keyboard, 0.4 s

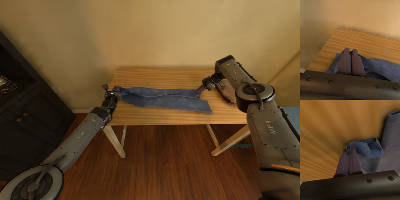R 378 506 605, -44 88 17, -27 5 -96, 4. L -234 439 558, -5 13 99, 100 0 5, 6. Base. Head -32 45. Camera 1333, 0 71 71, 100 0 0

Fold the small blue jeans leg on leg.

R> a1 r34 s12 i6 e2 l3 x4
